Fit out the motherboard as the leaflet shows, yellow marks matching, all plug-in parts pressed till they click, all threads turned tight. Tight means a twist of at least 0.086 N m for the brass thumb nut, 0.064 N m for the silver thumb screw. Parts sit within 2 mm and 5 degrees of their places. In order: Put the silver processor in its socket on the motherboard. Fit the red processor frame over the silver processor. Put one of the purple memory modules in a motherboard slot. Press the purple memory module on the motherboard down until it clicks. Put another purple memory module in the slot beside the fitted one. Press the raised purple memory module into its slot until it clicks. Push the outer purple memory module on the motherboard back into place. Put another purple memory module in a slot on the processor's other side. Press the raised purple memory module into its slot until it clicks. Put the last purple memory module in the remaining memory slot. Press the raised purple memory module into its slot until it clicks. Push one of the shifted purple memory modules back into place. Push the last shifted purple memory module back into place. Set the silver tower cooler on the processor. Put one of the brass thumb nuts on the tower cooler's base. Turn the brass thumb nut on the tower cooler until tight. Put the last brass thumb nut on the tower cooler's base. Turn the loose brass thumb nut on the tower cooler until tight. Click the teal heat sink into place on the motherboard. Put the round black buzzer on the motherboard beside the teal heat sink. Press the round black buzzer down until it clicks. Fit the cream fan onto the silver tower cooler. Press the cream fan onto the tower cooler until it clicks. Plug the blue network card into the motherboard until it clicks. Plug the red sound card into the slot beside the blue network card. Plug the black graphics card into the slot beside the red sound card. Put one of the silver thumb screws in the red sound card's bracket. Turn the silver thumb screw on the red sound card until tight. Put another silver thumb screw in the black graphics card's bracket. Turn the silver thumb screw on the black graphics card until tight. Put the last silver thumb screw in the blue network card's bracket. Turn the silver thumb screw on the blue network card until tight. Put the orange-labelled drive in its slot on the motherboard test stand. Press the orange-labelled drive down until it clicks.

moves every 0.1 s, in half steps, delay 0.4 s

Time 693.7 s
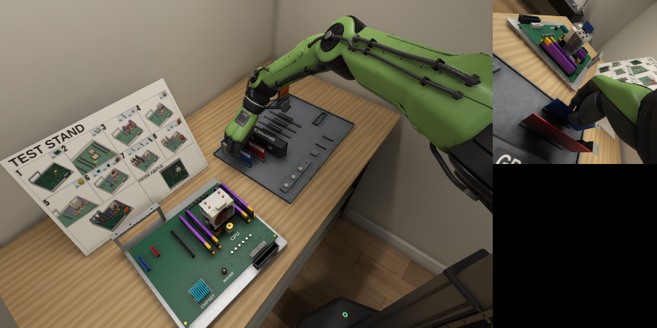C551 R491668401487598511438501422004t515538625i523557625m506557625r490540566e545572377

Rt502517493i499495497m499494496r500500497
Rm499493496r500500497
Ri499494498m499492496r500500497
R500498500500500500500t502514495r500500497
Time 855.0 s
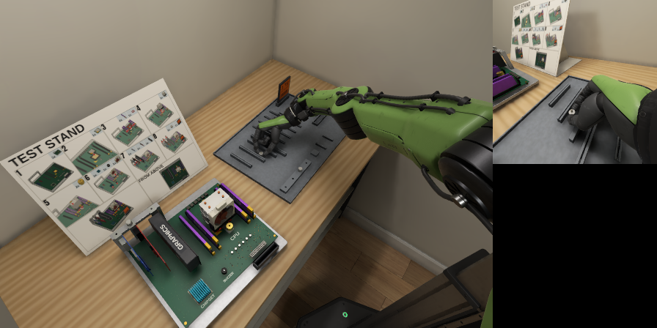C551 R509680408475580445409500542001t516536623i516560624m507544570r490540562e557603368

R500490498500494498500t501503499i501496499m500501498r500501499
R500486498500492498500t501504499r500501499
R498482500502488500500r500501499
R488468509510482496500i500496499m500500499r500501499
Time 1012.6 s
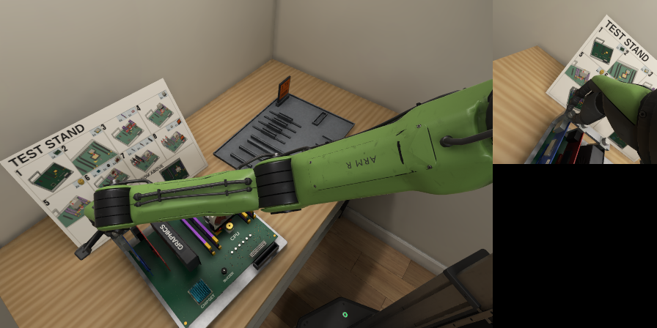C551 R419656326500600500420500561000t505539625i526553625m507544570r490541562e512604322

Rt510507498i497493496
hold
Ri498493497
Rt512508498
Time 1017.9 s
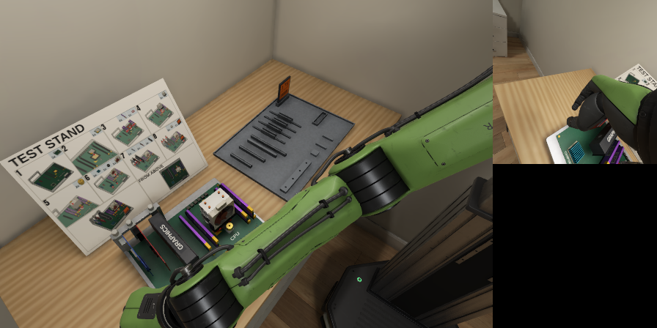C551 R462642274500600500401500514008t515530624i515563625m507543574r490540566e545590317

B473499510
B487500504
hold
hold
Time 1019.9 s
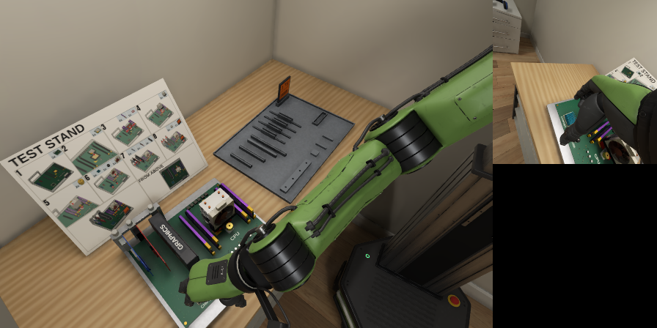C551 R483643284500600500400500505081t515495625i520596627m504586625r490540566e562590334

R490494534499498512500t500511501i500491500m500488500
R480484573499494526500t500511501m500488500
R481476597500490532500t500512500i500494499m500488500
R489472604502484532500t500511500i500492499m500488500
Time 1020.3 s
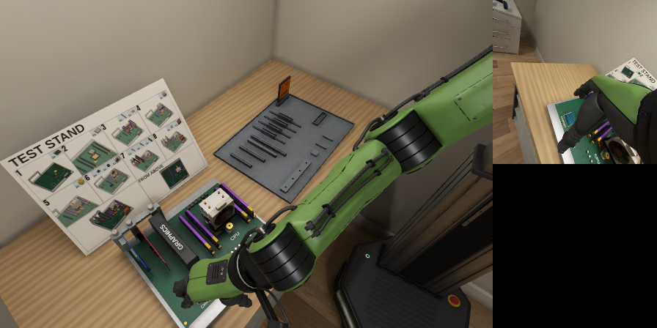C551 R483643285500600500400500505096t515488623i523602626m506605625r490540566e562590334

R499476600507480528500t500512500i500490500m500488500
R505478594511476523500t500512500i500489500m500488500
R510484593515474517500t500511500i500489500m500488500
R507492594519476511500t500510500i500489500m500488500
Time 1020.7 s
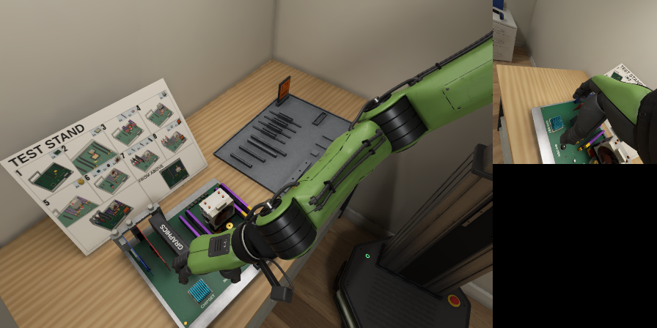C551 R479640297485599500401485501077t515500624i523592626m506592625r490540566e563591351

R499500598520480505500t500509500i500488500m500488500
R489504600518484501500t500510500i500488500m500495500
R477510599512494499500t500510500i500494500m500495500
R469512599506504496500t500504500i500495500
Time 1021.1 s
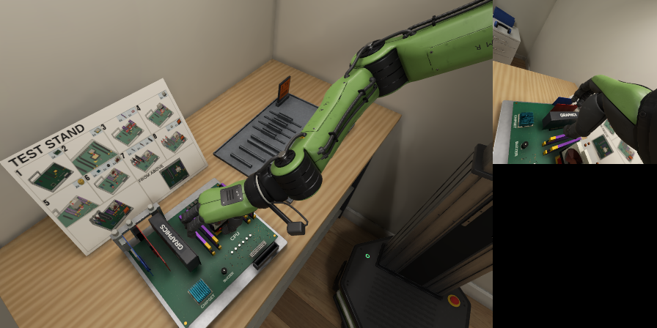C551 R479635316469595502406470486051t515513625i523581626m506578625r490540566e562579379

R465514602502512496500m500499500
R467516603500516498500t500504499i500496499m500497499r500500499
R475518603500518498500t500502500i500500499m500499500r500501500
R483518603500518498500r500500501
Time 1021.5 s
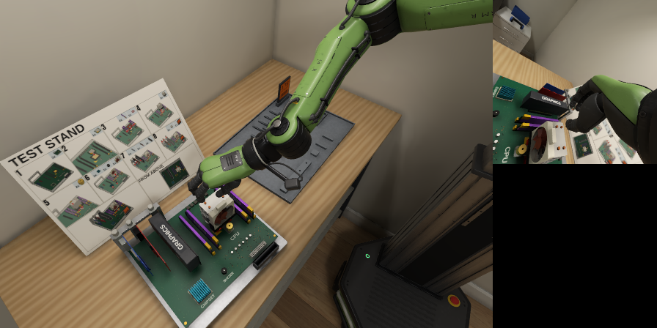C551 R476635340465593511410470469024t515527625i523565626m506566626r490540566e557560391

R491516602500518496500r500500501
R499516602502516496500
R505516602504514496500
R513516605504514494500
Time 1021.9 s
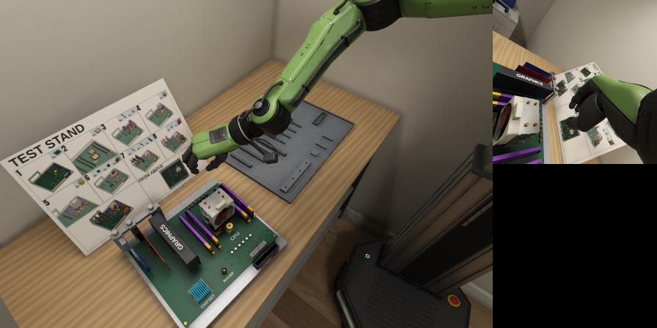C551 R469638361468594515407472478017t515531624i523562625m506563625r490540566e556555393

R519512605504512494500
R523508601506512492500
R529506600506512492500
R533506600506510492500
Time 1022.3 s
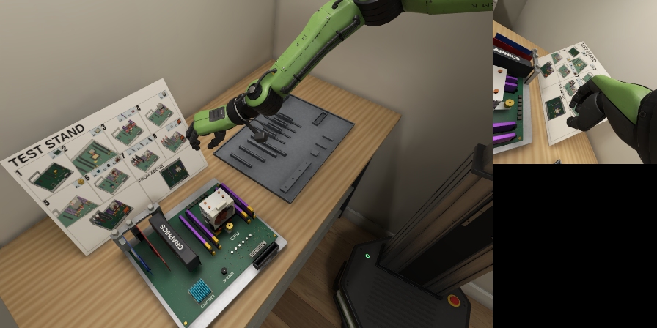C551 R469642384473594519404475489018t515530625i523564625m506563626r490540567e558554395

R537502600504510490500
R541500600504512490500
R543496596502514492500
R545494596498516492500
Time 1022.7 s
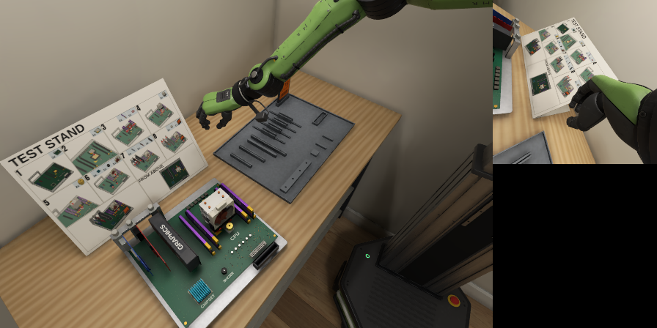C551 R474644406480595524402480496018t515530625i523564625m506563626r490540567e560552398

R547492596494518494500
R549492597492520496500
R554492593492524498500
R558494591490528500500
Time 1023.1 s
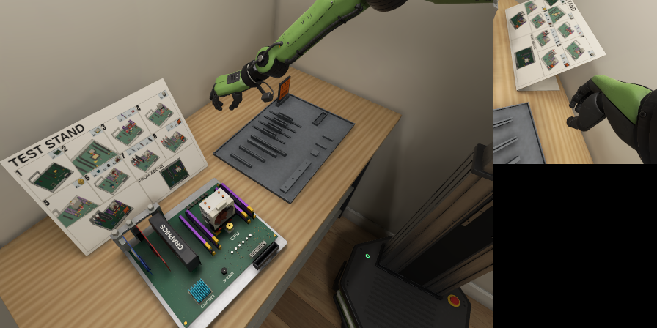C551 R482645427488595528401486504018t515530625i523564625m506563626r490540567e562550401

R564496587488528501500
R570498583486530501500
R576502576484530501500
R583504570484528499500
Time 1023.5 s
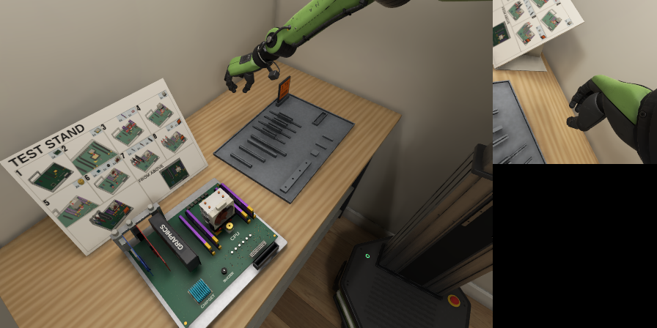C551 R493643447496597524402491520018t515530625i523564625m506563626r490540567e567551406

R587508560482528499500
R592510552482528497500
R586522540486524499500
R573536530492518504500
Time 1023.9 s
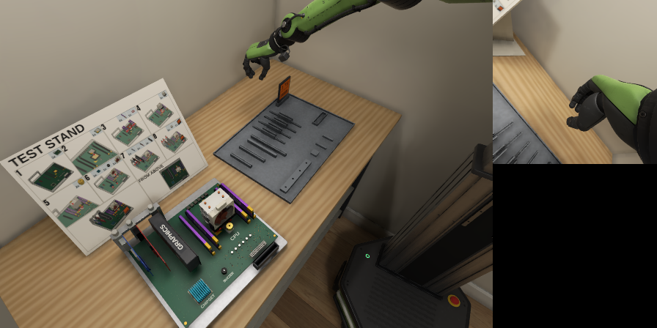C551 R507643465499599514409493541018t515530625i523564625m506563626r490540567e574554410

R545532514496510504500
R518514505
hold
hold
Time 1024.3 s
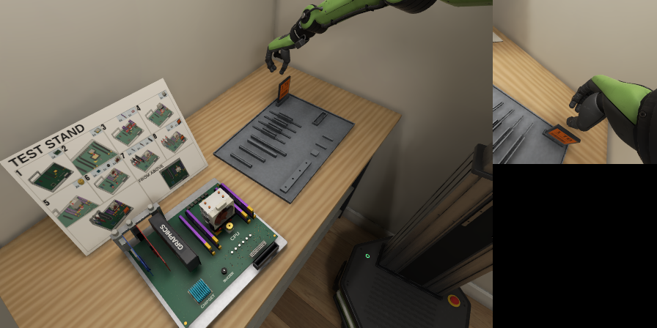C551 R526646476501600502419500558018t515530625i523564625m506563626r490540567e583558413

R500500500
R502508500e500504502
R502522500e500520502
R500536500e500536500
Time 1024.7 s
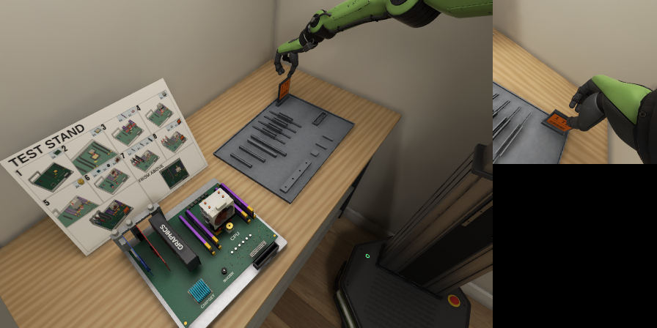C551 R532650478500600500421500562018t515530625i523564625m506563626r490540567e586564412

R498542500e500540500
R498536500e500534502
R500520500
hold
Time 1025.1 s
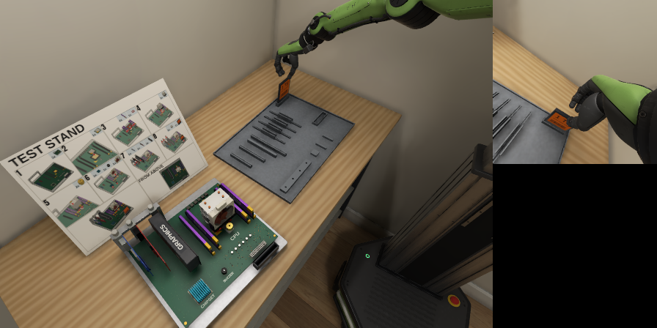C551 R532652477500600500421500562018t515530625i523564625m506563626r490540567e586566412

hold
hold
R500500500
Rt500503500m500498500
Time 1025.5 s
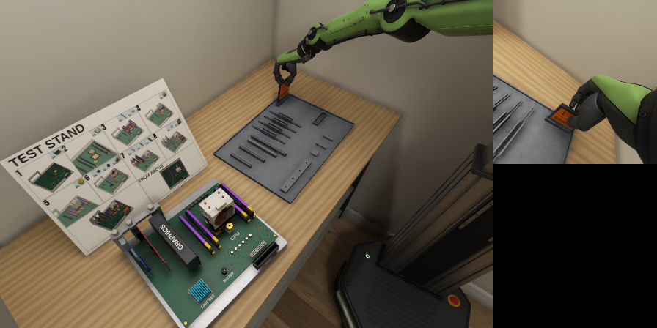C551 R531660478500600500421500562018t515530625i523564625m506563626r490540567e586573412

Rt500506500i500497501m500495500
Rt500506500m500494500
Rt500506500i500496500m500494500
Rt500505500i500494500m500494500
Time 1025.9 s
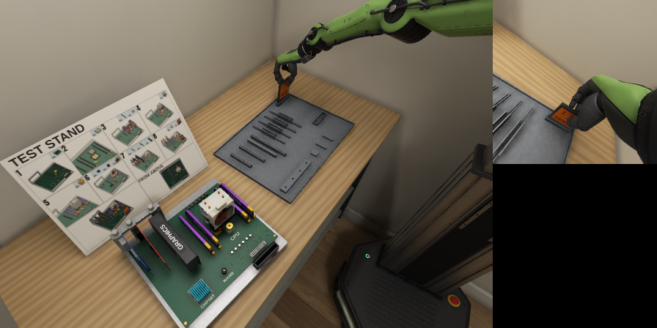C551 R532659477500600500421500562018t515530625i523564625m506563626r490540567e586573412

Rt500505500i500494500m500494500
Rt500500499i500494500m500500499
Ri500493499
Rt501511497i500497498m500495497r500500499
